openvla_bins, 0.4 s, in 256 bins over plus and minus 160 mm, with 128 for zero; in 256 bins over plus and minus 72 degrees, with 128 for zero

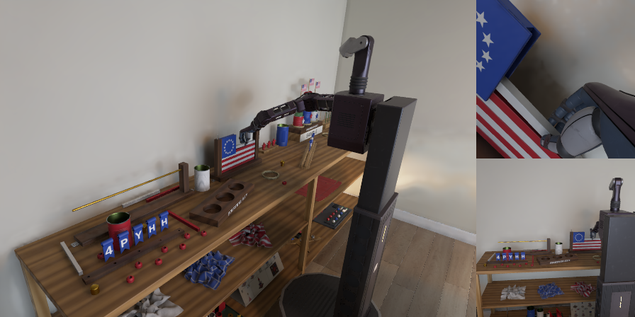R 33 -87 1724, -12 90 42, -83 -32 46, 8, tips 13 27 104, 17 48 105, 3 47 104, -10 46 102, -23 45 92. Base. Camera 701, 3 -93 -37

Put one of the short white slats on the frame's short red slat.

128 131 129 128 128 128 0 128 126 129 128 130 129 128 128 128 128 128 128 128 128 128 128 128 128
